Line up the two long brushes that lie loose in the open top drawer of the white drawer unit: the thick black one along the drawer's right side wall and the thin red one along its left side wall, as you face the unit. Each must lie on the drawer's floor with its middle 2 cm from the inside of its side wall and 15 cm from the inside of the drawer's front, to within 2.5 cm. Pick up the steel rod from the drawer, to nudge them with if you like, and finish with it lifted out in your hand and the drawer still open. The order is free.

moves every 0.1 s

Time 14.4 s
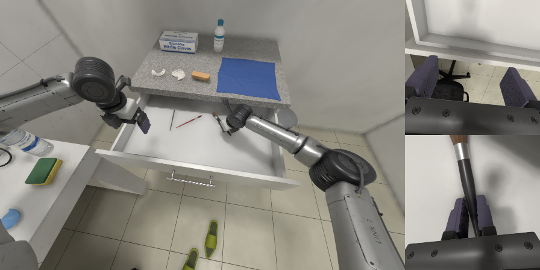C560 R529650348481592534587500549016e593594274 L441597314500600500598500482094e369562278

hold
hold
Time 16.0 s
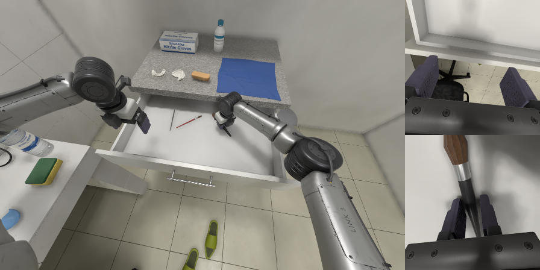C560 R527651353497600506587500549024e572591282 L441597314500600500598500482094e369562278

R498502502494500496500
hold
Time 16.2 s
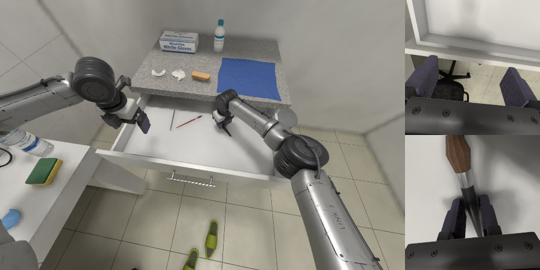C560 R526651353500600500587500549024e567591283 L441597314500600500598500482094e369562278

hold
R501500500500500500475
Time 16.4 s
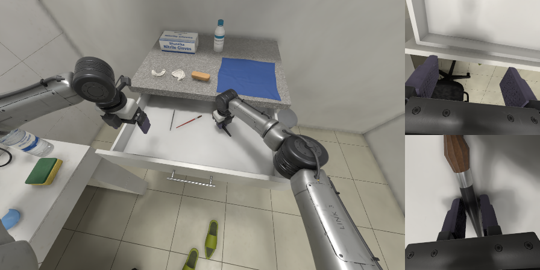C560 R526651353500600500587500549024e566591283 L441597314500600500598500482094e369562278

hold
hold
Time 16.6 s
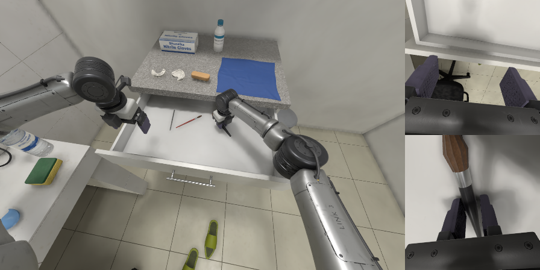C560 R526651353500600500587500549024e566591283 L441597314500600500598500482094e369562278

hold
hold
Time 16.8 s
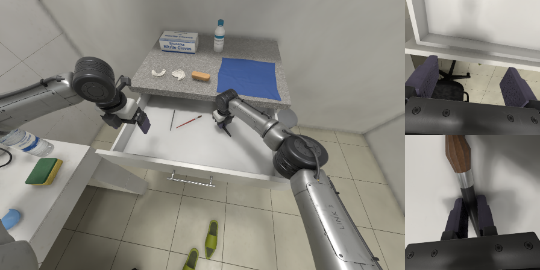C560 R526651353500600500587500549017e566591283 L441597314500600500598500482094e369562278

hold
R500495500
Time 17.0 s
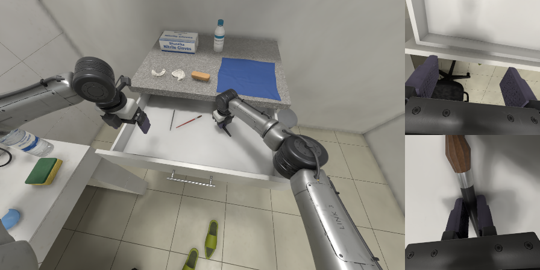C560 R526651353500600500587500550016e566591283 L441597314500600500598500482094e369562278

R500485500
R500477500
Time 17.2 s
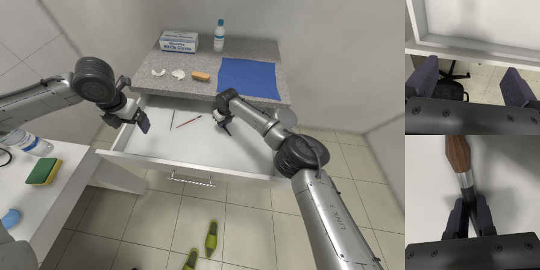C560 R526649353500600500587500549016e567589284 L441597314500600500598500482094e369562278

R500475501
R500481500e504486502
